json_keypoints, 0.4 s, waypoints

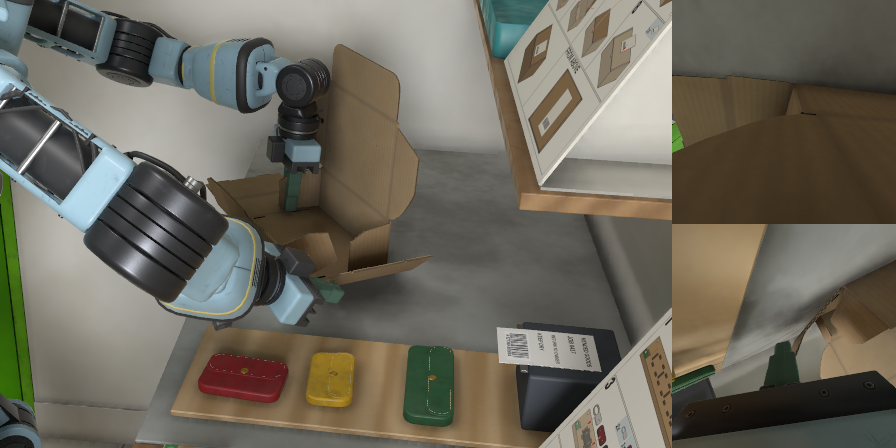R 497 -235 46, 84 31 -45, -21 94 25, 0. L 553 118 16, -9 0 -100, -1 -100 0, 3. Base. Camera 78 -1292 694, 33 84 -43, 94 -35 4
{"right": {"points": [396.7, -272.3, 99.6, 499.4, -244.9, 43.0, 495.2, -226.0, 48.1]}, "left": {"points": [563.9, 117.8, 136.0, 552.9, 106.4, 16.5, 553.1, 128.9, 16.5]}, "base": [0.0, 0.0, 0.000]}

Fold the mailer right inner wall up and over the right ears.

{"right": {"points": [414.3, -280.0, 103.6, 517.8, -237.8, 56.6, 506.2, -208.0, 71.0]}, "left": {"points": [564.0, 116.5, 121.0, 551.2, 109.7, 1.5, 551.4, 129.7, 2.0]}, "base": [0.0, -0.1, 0.000]}
